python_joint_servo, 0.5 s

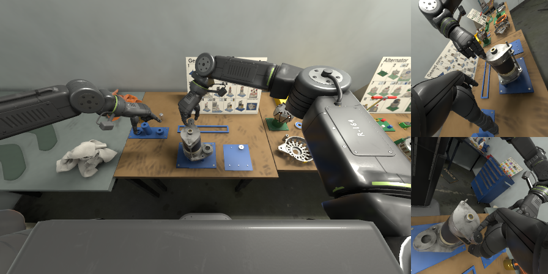R joints 90 12 -97 72 129 -73 -78, 478 57 210, 0 0 -100, -64 77 0, 19, tips 12 17 105, 13 61 105, 5 36 62, -8 34 55, -18 33 50. L joints 105 73 -113 121 96 -44 -11, 447 218 216, 0 0 -100, -57 82 0, 59, tips 13 9 104, 13 -87 104, 5 -37 62, -8 -34 55, -18 -33 50. Torso joints 745. Base. Head 0 56. Camera 125 1 623, 56 0 -83, 0 -100 0
right.servo_j([1.568, 0.209, -1.693, 1.253, 2.243, -1.270, -1.362])
right.gripper.move(0.019)
right.move_thumb(0.012, 0.017, 0.105)
right.move_index(0.013, 0.061, 0.105)
right.move_middle(0.005, 0.036, 0.062)
right.move_ring(-0.008, 0.034, 0.055)
right.move_little(-0.018, 0.033, 0.050)
left.servo_j([1.832, 1.273, -1.974, 2.119, 1.667, -0.767, -0.190])
left.gripper.move(0.059)
left.move_thumb(0.013, 0.009, 0.104)
left.move_index(0.013, -0.087, 0.104)
left.move_middle(0.005, -0.037, 0.062)
left.move_ring(-0.008, -0.034, 0.055)
left.move_little(-0.018, -0.033, 0.050)
torso.move(0.745)
base.move(0.000, 0.000, 0.000)
head.move(0.000, 0.978)

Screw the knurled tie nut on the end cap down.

right.servo_j([1.688, 0.362, -1.856, 1.606, 2.028, -0.762, -0.601])
right.gripper.move(0.011)
right.move_thumb(0.012, 0.023, 0.105)
right.move_index(0.012, 0.055, 0.105)
right.move_middle(0.006, 0.037, 0.063)
right.move_ring(-0.008, 0.034, 0.056)
right.move_little(-0.017, 0.032, 0.050)
left.servo_j([1.824, 1.274, -1.978, 2.119, 1.660, -0.757, -0.191])
left.gripper.move(0.058)
left.move_index(0.013, -0.088, 0.104)
left.move_middle(0.005, -0.036, 0.061)
left.move_ring(-0.009, -0.034, 0.055)
torso.move(0.749)
head.move(0.001, 0.976)
